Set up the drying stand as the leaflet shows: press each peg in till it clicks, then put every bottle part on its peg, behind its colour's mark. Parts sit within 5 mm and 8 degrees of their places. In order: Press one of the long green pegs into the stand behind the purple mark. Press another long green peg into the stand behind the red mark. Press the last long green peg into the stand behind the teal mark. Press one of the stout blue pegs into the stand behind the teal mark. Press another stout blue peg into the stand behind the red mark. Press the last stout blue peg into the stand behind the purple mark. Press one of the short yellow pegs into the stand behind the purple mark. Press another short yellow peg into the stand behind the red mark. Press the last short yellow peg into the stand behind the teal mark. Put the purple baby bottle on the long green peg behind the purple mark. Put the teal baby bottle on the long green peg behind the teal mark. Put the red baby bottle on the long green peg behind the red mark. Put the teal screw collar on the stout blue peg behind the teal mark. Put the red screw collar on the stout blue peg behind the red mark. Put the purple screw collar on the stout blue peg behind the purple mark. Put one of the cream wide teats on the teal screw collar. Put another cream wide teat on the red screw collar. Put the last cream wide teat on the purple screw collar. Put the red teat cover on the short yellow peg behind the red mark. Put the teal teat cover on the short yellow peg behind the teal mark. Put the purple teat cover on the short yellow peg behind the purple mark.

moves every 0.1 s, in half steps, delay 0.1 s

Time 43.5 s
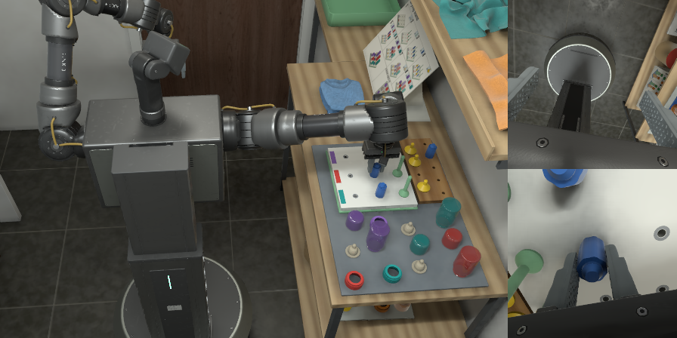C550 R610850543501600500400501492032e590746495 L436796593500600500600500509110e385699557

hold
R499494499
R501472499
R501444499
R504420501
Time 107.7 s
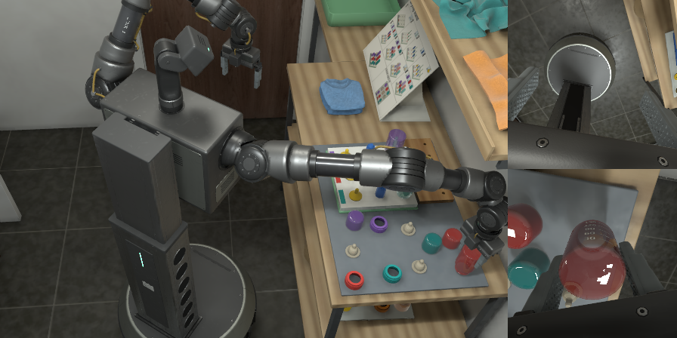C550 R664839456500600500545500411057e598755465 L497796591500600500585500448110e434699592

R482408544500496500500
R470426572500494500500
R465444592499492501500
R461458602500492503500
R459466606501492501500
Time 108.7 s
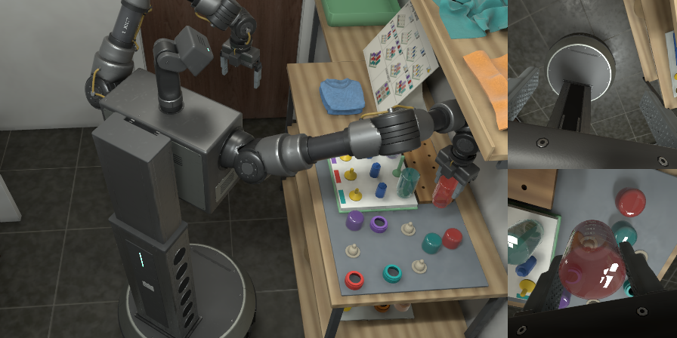C550 R647814499500600500556500417057e589732472 L497796591500600500585500448110e434699592

R459470606501490501500
R459470609501492501500
R459472606501492501500
R459474606500490500500
R461486602501490501500
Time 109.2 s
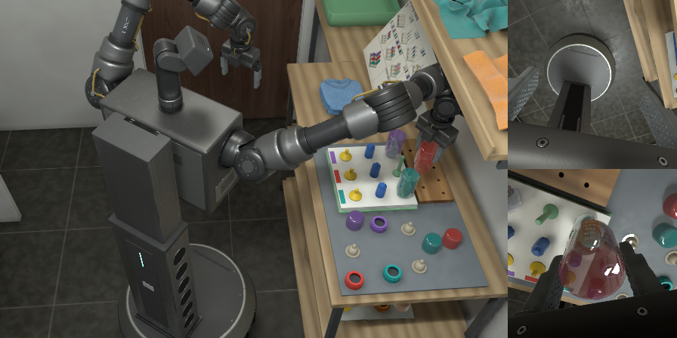C550 R636806529500600500563500422057e586723489 L497796591500600500585500448110e434699592

R465506595501492501500
R473532572503494500500e513518535
R484556541e523532514
R494556514
R499532501500500500500
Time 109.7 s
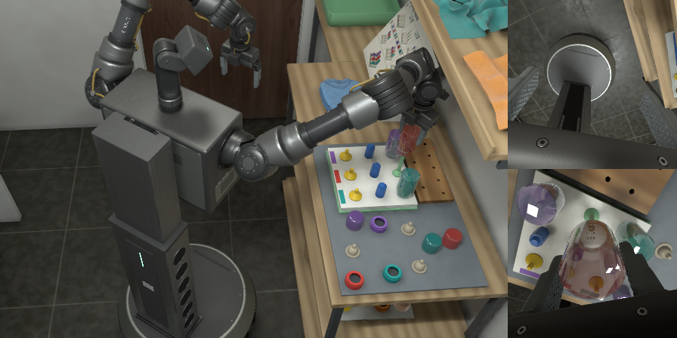C550 R630813544500600500566500425057e587726497 L497796591500600500585500448110e434699592

R500506500
hold
hold
R500518500
R501538501
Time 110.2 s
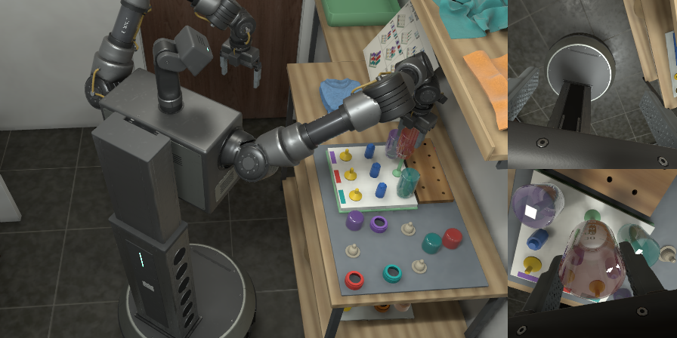C550 R630815544500600500567500425057e589728497 L497796591500600500585500448110e434699592

R500562500
R499574501
R500580500
R500572500
R500556500
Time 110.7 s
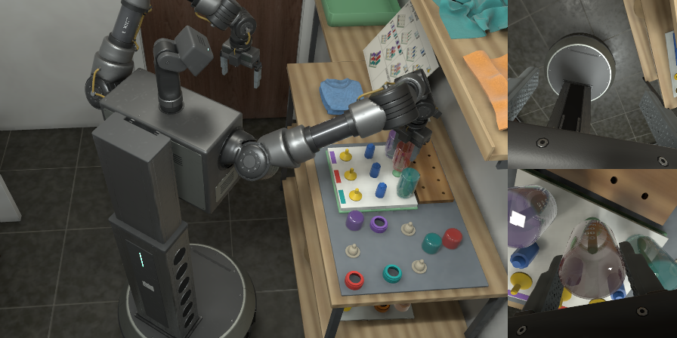C550 R630834544500600500566500425057e594737499 L497796591500600500585500448110e434699592

R497540500
R499520501
hold
R500500500
hold
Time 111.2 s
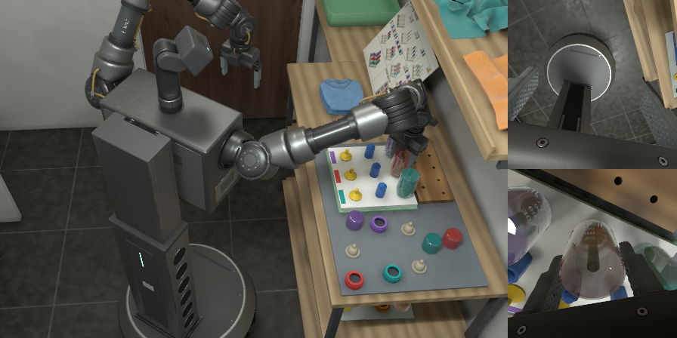C550 R630840544500600500567500425057e595740499 L497796591500600500585500448110e434699592

hold
R500500500500500500519
hold
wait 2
R500500500
hold
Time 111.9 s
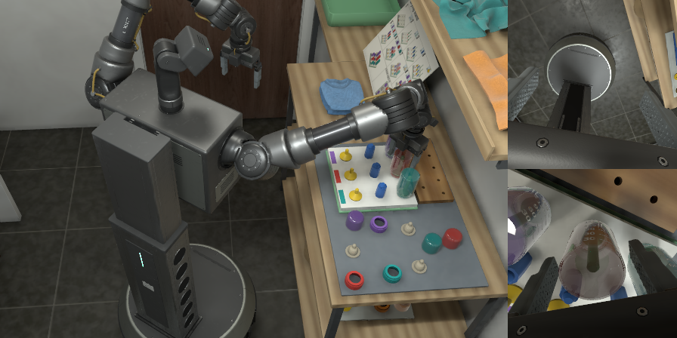C550 R630840544500600500567500425076e595740499 L497796591500600500585500448110e434699592

R500482500
R500454500
R499426496
R494414486
R490432462500502500500
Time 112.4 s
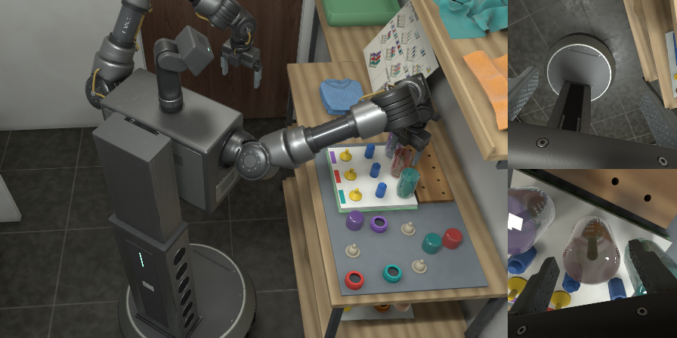C550 R630832544500600500567500425076e593736498 L497796591500600500585500448110e434699592

R486464432e491484426
R483498407499504501500e500504404
R482522397499504501500
R480534395499504501500
R477536398500504500500
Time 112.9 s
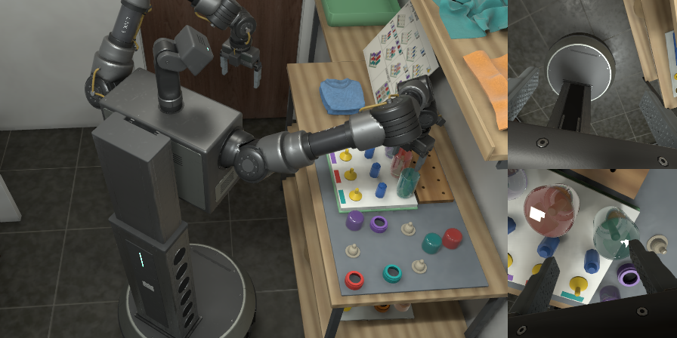C550 R626826524500600500565500424076e591734473 L497796591500600500585500448110e435699592

R477536398500504500500
R476538397499504501500
R479538397499504501500
R479538397497504500500
R477538398499504499500
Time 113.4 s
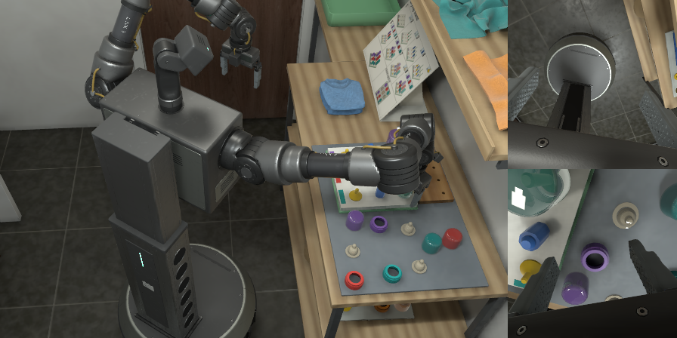C550 R621834500500600501562501422076e588744452 L497796591500600500585500448110e434699592

R476536397499506499500
R477534395
R477536393499504501500
R479538394499504501500
R477538395500504500500
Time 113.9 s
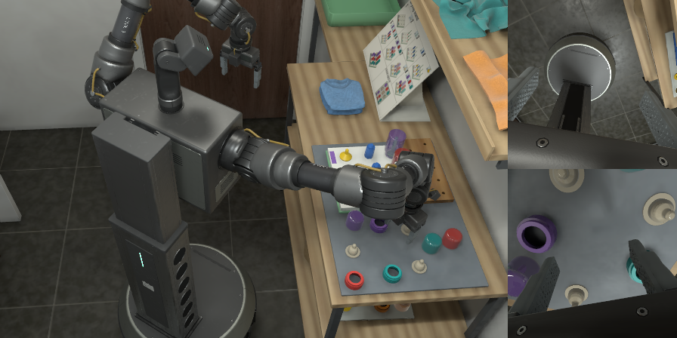C550 R615845471500600500559500419076e576743433 L497796591500600500585500448110e434699592

R480536404500504500500
R483538421500504500500
R489532446
R494516475
hold
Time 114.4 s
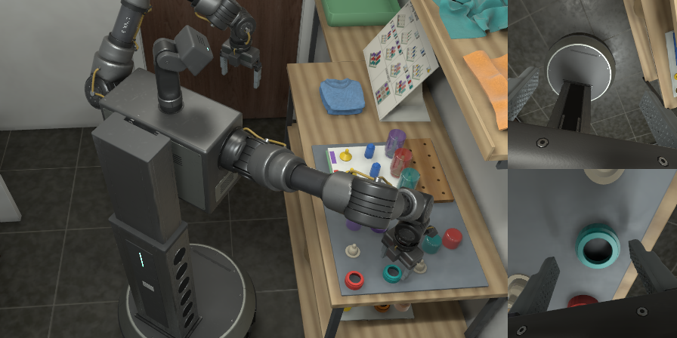C550 R611854451500600501557501418076e570742428 L497796591500600500585500448110e434699592

hold
hold
hold
hold
R503514500500500500494
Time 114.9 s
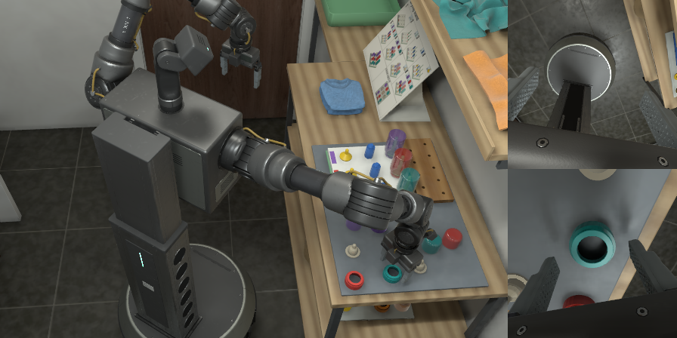C550 R611854451500600501557501418076e570742428 L497796591500600500585500448110e434699592

R504528501
R501532501
R501526501
R500514500
hold
